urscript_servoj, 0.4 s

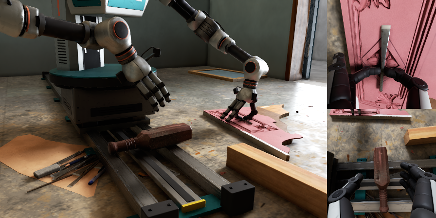R joints -4 67 -56 142 16 -49 113, 335 -220 202, 32 42 -85, 80 -61 0, 87, tips 0 -53 145, 23 51 147, 0 51 147, -23 51 147. L joints 43 32 -69 54 -109 67 61, 533 265 24, -12 -12 -99, 71 69 -17, 6, tips 0 15 128, 23 -89 140, 0 -9 130, -23 -89 140. Torso joints 129. Base. Camera 741 -1034 407, -40 88 -25, 91 41 1
servoj([-0.0617, 1.1658, -0.9772, 2.4712, 0.2811, -0.8599, 1.9653]) # right
rq_move(79) # right
set_thumb([0.000, -0.053, 0.145]) # right
set_index([0.023, 0.051, 0.147]) # right
set_middle([0.000, 0.051, 0.147]) # right
set_ring([-0.023, 0.051, 0.147]) # right
servoj([0.7470, 0.5572, -1.2011, 0.9360, -1.9078, 1.1653, 1.0711]) # left
rq_move(243) # left
set_thumb([0.000, 0.015, 0.128]) # left
set_index([0.023, -0.089, 0.140]) # left
set_middle([0.000, -0.009, 0.130]) # left
set_ring([-0.023, -0.089, 0.140]) # left
set_torso([0.129])
set_base([0.000, 0.000, 0.0000])

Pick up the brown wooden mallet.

servoj([-0.1102, 1.0653, -0.9956, 2.2856, 0.2226, -0.7522, 1.9125]) # right
rq_move(78) # right
set_index([0.023, 0.052, 0.147]) # right
set_middle([0.000, 0.052, 0.147]) # right
set_ring([-0.023, 0.052, 0.147]) # right
servoj([0.7840, 0.6334, -1.2101, 1.1130, -1.9239, 1.2307, 1.1820]) # left
rq_move(218) # left
set_thumb([0.000, 0.018, 0.129]) # left
set_index([0.023, -0.098, 0.133]) # left
set_middle([0.000, -0.018, 0.131]) # left
set_ring([-0.023, -0.098, 0.133]) # left
set_base([0.000, 0.000, 0.0003])
